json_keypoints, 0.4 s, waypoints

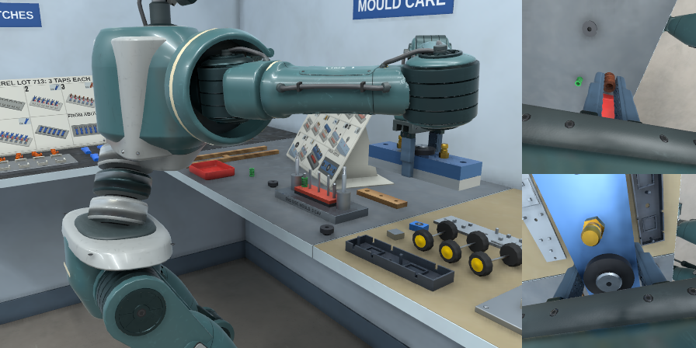R 410 -300 941, 0 0 -100, -100 -2 0, 58. L 349 233 937, 0 1 -100, -100 -2 0, 14. Base. Camera -300 -906 1178, 49 83 -27, 86 -52 -2
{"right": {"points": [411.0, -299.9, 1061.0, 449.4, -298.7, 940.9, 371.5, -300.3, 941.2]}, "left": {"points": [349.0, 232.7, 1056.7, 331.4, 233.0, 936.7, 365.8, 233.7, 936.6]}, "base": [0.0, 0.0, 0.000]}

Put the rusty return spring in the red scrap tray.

{"right": {"points": [410.1, -299.0, 1067.0, 443.7, -298.2, 946.9, 375.8, -299.6, 947.1]}, "left": {"points": [328.5, 331.3, 1056.7, 317.9, 332.3, 936.7, 338.3, 332.7, 936.7]}}
